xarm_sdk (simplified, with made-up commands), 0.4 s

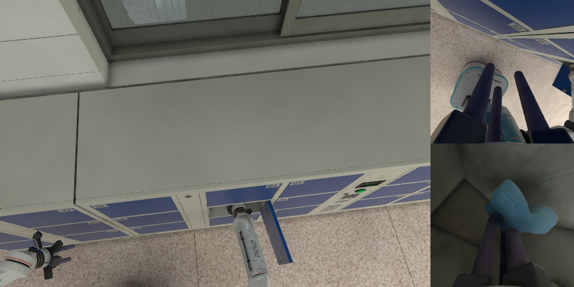R 773 -464 458, 82 24 -52, -50 -15 -85, 19. L 401 196 760, 24 -24 -94, 67 -66 34, 44. Camera 343 -408 2153, 37 3 -93, 6 -100 0
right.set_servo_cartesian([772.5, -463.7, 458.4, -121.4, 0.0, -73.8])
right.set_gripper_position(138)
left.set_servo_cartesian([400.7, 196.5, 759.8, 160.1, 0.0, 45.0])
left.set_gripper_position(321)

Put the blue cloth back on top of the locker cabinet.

right.set_servo_cartesian([766.8, -464.2, 474.6, -120.2, 0.1, -73.8])
right.set_gripper_position(72)
left.set_servo_cartesian([400.7, 196.4, 759.7, 160.1, 0.1, 45.0])
